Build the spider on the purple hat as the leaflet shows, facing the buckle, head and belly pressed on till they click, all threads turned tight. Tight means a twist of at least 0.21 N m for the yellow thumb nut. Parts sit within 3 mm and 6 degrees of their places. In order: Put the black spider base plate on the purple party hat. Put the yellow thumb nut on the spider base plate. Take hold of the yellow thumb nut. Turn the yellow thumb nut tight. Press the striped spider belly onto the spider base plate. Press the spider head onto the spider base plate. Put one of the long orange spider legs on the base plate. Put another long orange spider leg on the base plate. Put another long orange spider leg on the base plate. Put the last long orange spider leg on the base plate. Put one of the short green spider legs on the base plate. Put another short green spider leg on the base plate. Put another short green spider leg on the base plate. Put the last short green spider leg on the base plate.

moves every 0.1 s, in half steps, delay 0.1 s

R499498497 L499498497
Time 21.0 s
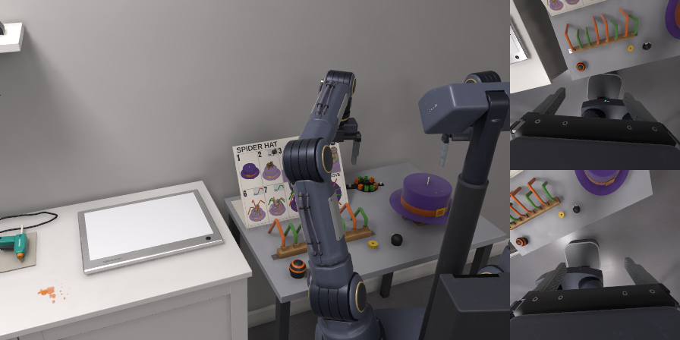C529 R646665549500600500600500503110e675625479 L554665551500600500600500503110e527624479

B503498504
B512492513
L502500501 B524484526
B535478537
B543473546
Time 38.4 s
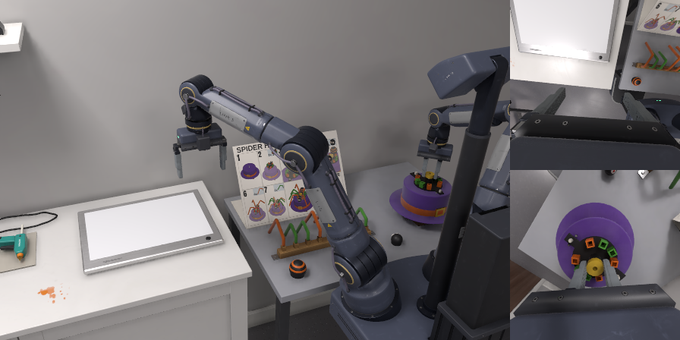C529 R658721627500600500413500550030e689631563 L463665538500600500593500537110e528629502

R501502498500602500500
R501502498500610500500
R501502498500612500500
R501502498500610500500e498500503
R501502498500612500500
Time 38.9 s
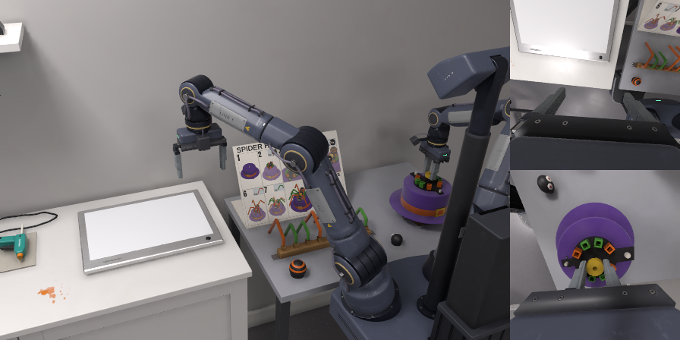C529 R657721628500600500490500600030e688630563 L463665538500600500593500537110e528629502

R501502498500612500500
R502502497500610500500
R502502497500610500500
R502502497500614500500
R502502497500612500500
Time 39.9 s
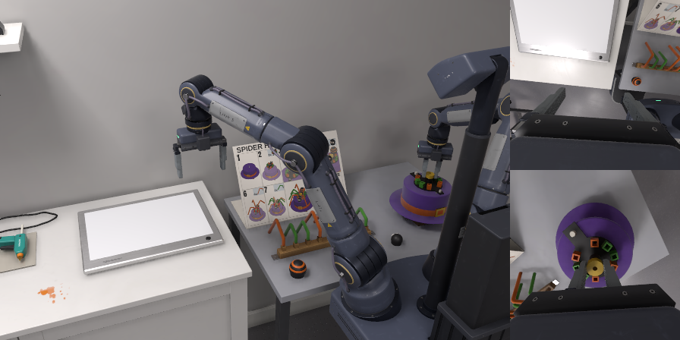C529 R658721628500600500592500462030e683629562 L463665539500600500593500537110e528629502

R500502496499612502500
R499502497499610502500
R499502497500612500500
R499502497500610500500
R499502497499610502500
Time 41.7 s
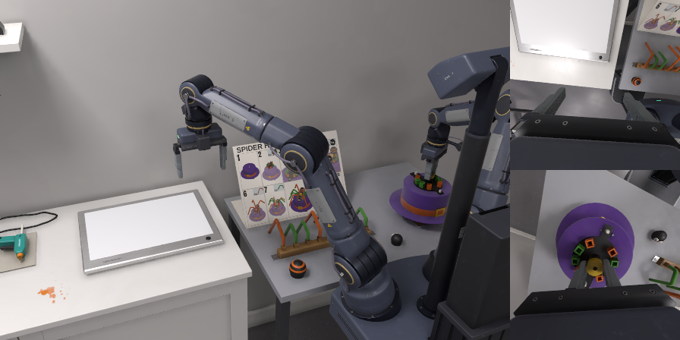C529 R658721627500600500433500426030e680628561 L463665539500600500593500537110e528629502

hold
hold
hold
R504502498500484500500
R504504498500452500500
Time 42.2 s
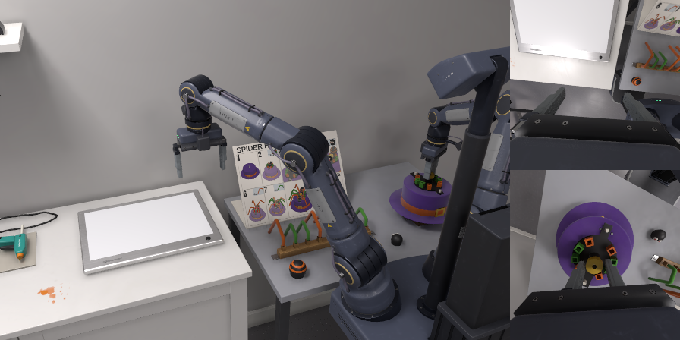C529 R657720628500600500434500425038e680627561 L463665538500600500593500537110e528629502

R501502498500424500500
R501500498500404500500
R501500498500394500500
R501500498500392500500
R501500498500390500500
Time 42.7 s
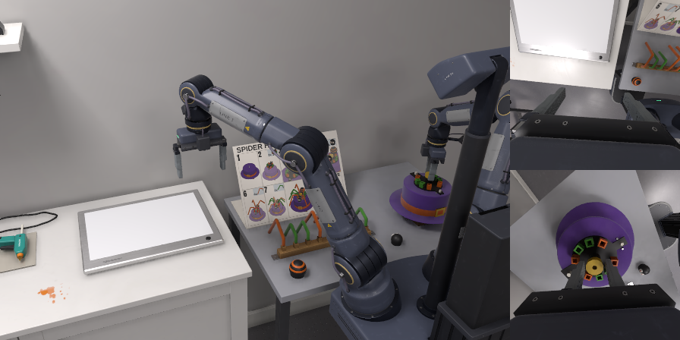C529 R658721627500600500509500400038e682628561 L463665538500600500593500537110e528629502

R501500498498390499500
R501498498498388499500
R503498499499390502500
R501498498499390502500
R501500498500388500500
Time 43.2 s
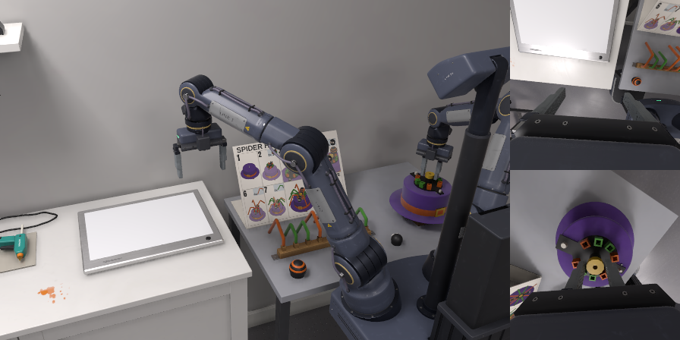C529 R658721627500600500590500457038e684629562 L463665539500600500593500537110e528629502

R501500498500390500500
R501500498500390500500
R501498498500388500500
R501498498500390500500
R503498499500392500500e514506504
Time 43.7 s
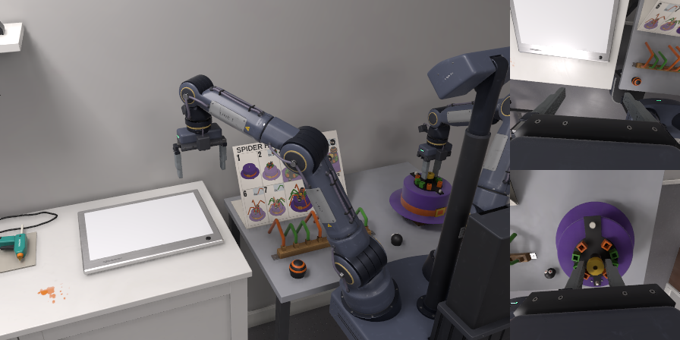C529 R658721627500600500583500555038e685629562 L463665538500600500593500537110e528629502

R501500498500390500500
R501500498500388500500
R501498498500390500500
R501498498499390502500
R501498498499392502500
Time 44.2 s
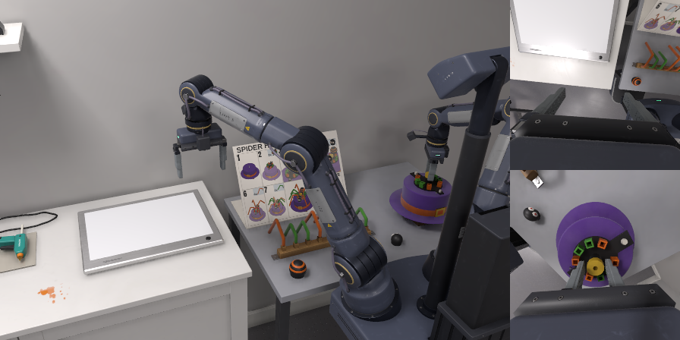C529 R658721627500600500494500600038e688631563 L463665538500600500593500537110e528629502

R501500498502400501500
R501500498502412501500
R501498498500436500492
R503498499500472500500
R501500498500494500492
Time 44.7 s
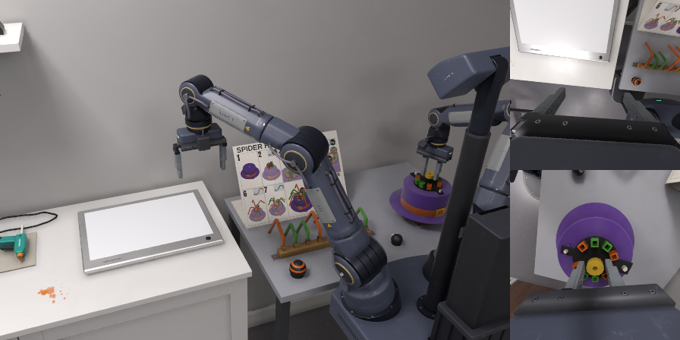C529 R658721627500600500427500568038e689631563 L463665538500600500593500537110e528629502

hold
R501498498500500500492
R501498498500500500492
hold
R501498498500500500492
R501498498500518500500
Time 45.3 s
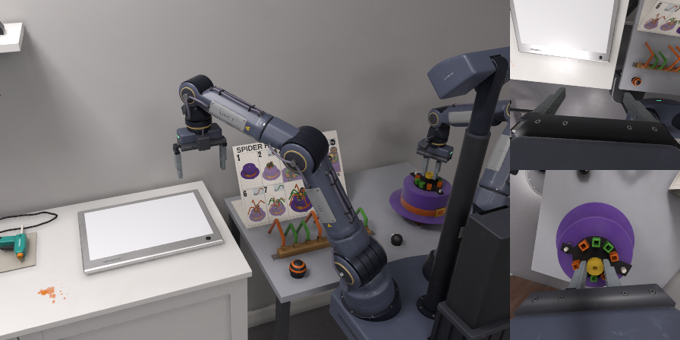C529 R658721627500600500426500567030e689631563 L463665539500600500593500537110e528629502

R501498498500550500500
R501498498500580500500
R501498498500600500500
R501498498500608500500
R501498498500612500500
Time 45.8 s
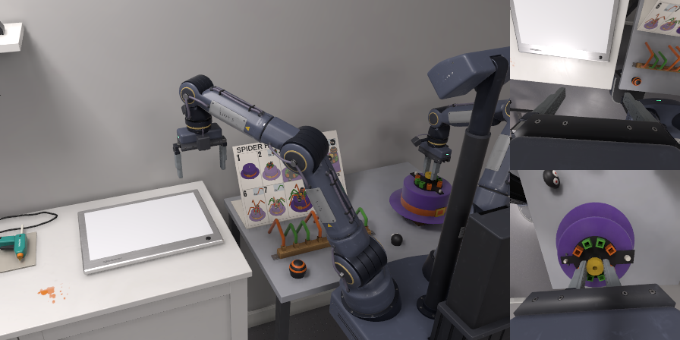C529 R658721628500600500481500598030e687630563 L463665539500600500593500537110e528629502

R501498498500612500500
R501498498500612500500
R501498498500614500500
R502500497500616500500
R502500497500612500500
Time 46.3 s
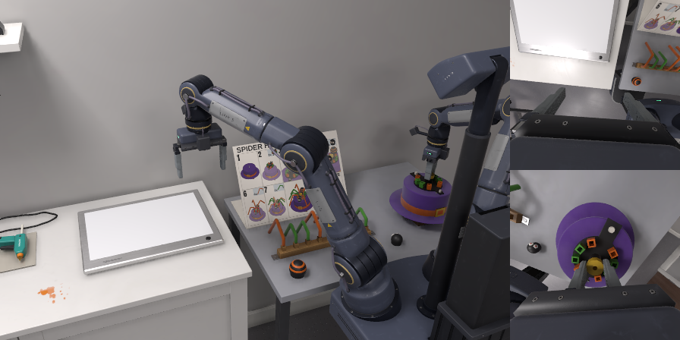C529 R658721628500600500576500565030e685629562 L463665539500600500593500537110e528629502

R502500497498614499500
R500500496498612499500
R499500497500614500500e499500502
R499500497500614500500
R499500497500614500500
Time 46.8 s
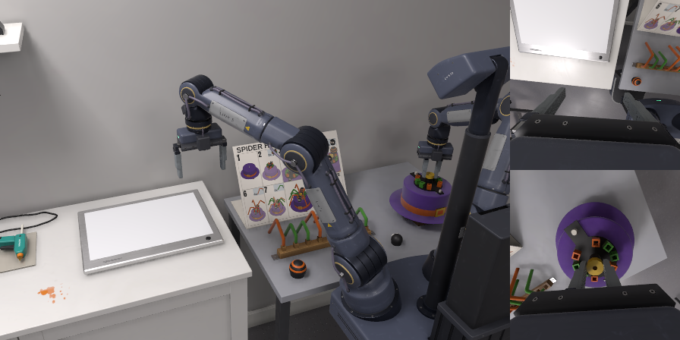C529 R658721628500600500594500465030e684629562 L463665539500600500593500537110e528629502

R499500497500614500500
R499500497500614500500
R499500497500614500500
R499500497500612500500
R499500497500610500500
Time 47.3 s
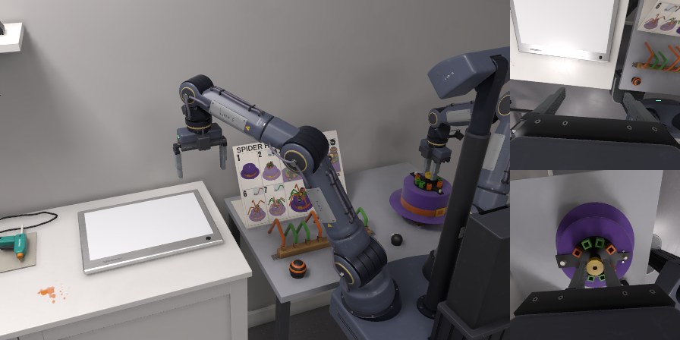C529 R658721628500600500515500401030e682628561 L463665539500600500593500537110e528629502

R499500497500614500500
R499500497500606500500
R499500497499590502500
R499500497499564502500
R499500497500530500500
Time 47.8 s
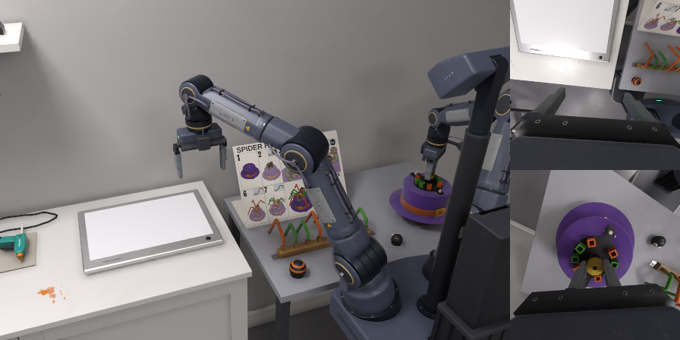C529 R658721628500600500429500429030e680627561 L463665539500600500593500537110e528629502

hold
hold
R499500497500500500510
R499500497499500502508
hold
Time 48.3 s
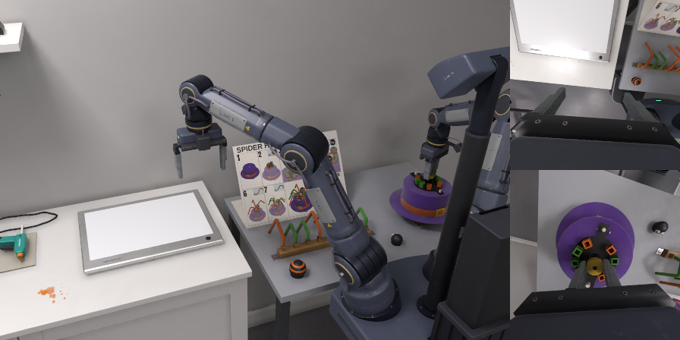C529 R658721628500600500424500435030e680627561 L463665539500600500593500537110e528629502

hold
hold
R503498499
R503498499500494500500
R503498499500466500500
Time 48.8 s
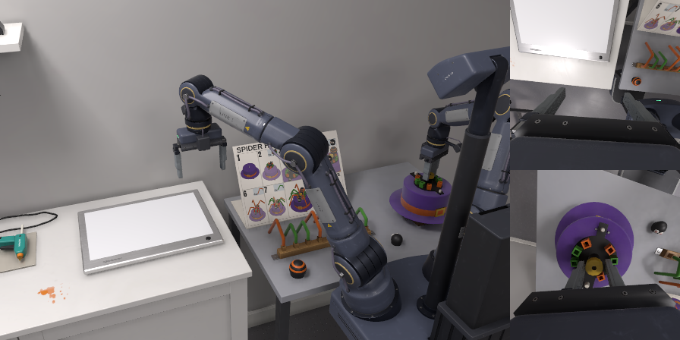C529 R658721627500600500424500435038e680627561 L463665538500600500593500537110e528629502

R501498498500432500500
R501500498500406500500
R501500498500388500500
R501498498500382500500
R503498499500382500500
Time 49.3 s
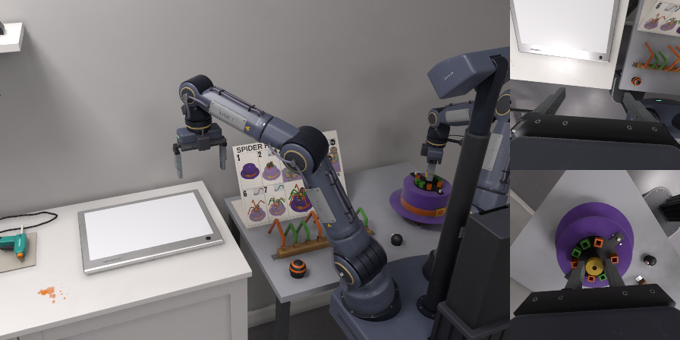C529 R657722627500600500492500400038e681628561 L463665538500600500593500537110e528629502

R501500498500384500500
R501500498499380502500
R501498498499382502500e514506504
R501498498500382500500
R503500499500384500500
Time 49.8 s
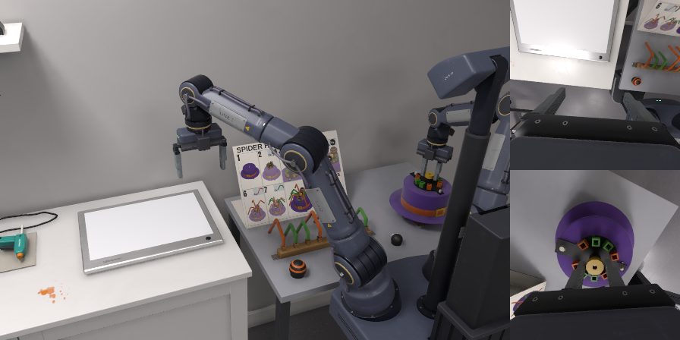C529 R658721627500600500585500448038e684629562 L463665538500600500593500537110e528629502

R501500498500380500500
R501498498500384500500
R501498498500384500500
R501498498500380500500
R501500498499378502500
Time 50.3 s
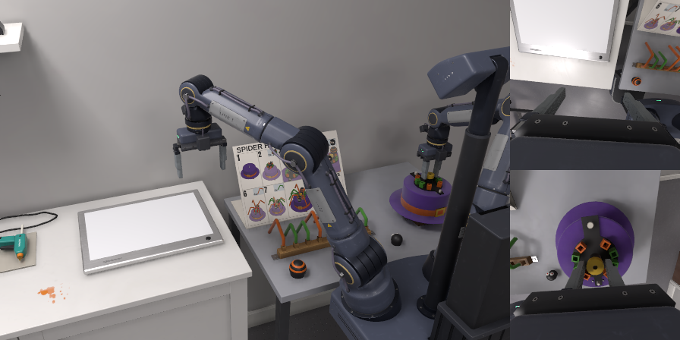C529 R658721627500600500585500552038e686630562 L463665538500600500593500537110e528629502

R501500498499380502500
R501500498500384500500
R501498498502382501500
R501498498502382501500
R503498499500380500500
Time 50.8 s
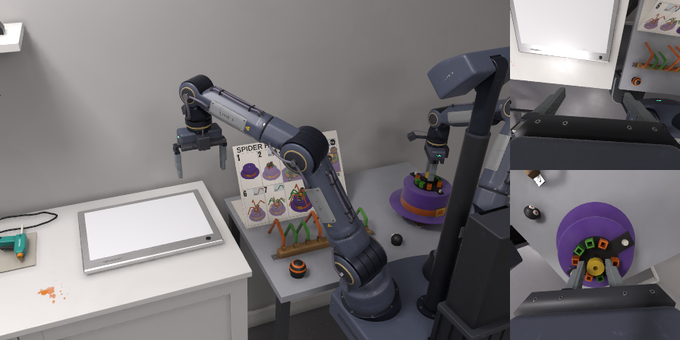C529 R658721627500600500491500600038e688630562 L463665539500600500593500537110e528629502

R501500498500380500500e515508507
R501500498500382500500
R501500498500386500500
R501498498500396500500
R501498498502418501492
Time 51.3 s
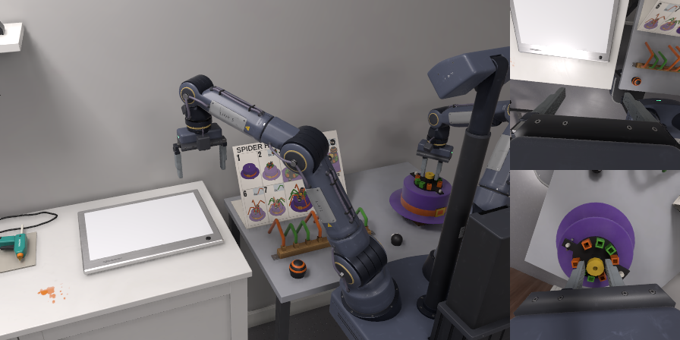C529 R658722627500600499407501537038e691632564 L463665538500600500593500537110e528629502

R501498498502450501500
R501498498500482500492
hold
hold
R500500500500502500492
